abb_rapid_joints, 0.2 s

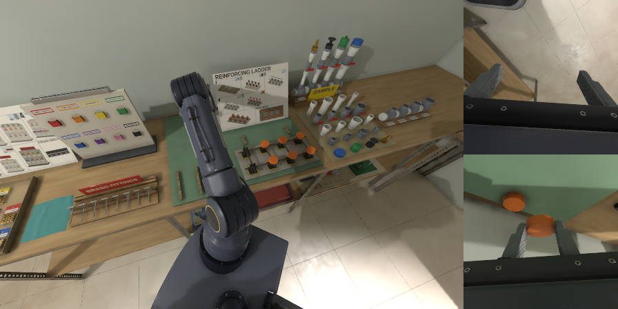R joints 32 50 -32 61 53 40 -73, 552 -647 99, 55 -10 -83, 17 99 0, 40. L joints 14 -5 -4 113 -21 67 -11, 315 363 263, 0 0 -100, 0 100 0, 110. Torso joints 521. Base. Head -66 54. Camera 2 -67 745, 24 -53 -81, -91 -41 0
T_ROB_R: MoveAbsJ [32.1,49.9,-32.0,60.9,52.6,40.0,-73.0], vmax, fine, tool0;
T_ROB_R: g_MoveTo 40.2;
T_ROB_L: MoveAbsJ [14.4,-4.8,-4.0,113.2,-21.1,66.6,-10.7], vmax, fine, tool0;
T_ROB_L: g_MoveTo 110.0;
Set_torso [521.1];
Set_base [0.0,0.0,0.0];
Set_head [-65.8,54.4];

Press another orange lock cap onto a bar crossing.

T_ROB_R: MoveAbsJ [33.6,42.5,-30.6,74.5,56.5,36.9,-84.1], vmax, fine, tool0;
T_ROB_R: g_MoveTo 30.4;
Set_base [0.1,0.1,0.0];
